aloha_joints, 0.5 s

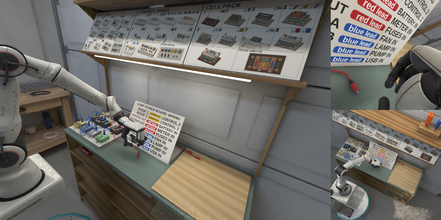R joints 13 8 123 132 -48 -94, 519 -246 95, -24 -24 -94, 67 -75 3, 10, tips 24 44 155, 25 89 157, 9 62 105, -14 57 94, -30 56 85. Torso joints 489. Base. Camera 6 -764 662, 77 49 -40, 56 -83 6
[0.231, 0.144, 2.138, 2.305, -0.844, -1.641, 0.07, 0.024, 0.044, 0.155, 0.025, 0.089, 0.157, 0.009, 0.062, 0.105, -0.014, 0.057, 0.094, -0.030, 0.056, 0.085, 0.489, 0.000, 0.000, 0.000]

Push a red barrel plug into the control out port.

[0.259, 0.126, 2.123, 2.400, -0.829, -1.684, 0.07, 0.025, 0.045, 0.155, 0.025, 0.089, 0.157, 0.009, 0.062, 0.104, -0.014, 0.057, 0.094, -0.030, 0.056, 0.084, 0.489, 0.000, 0.000, 0.000]
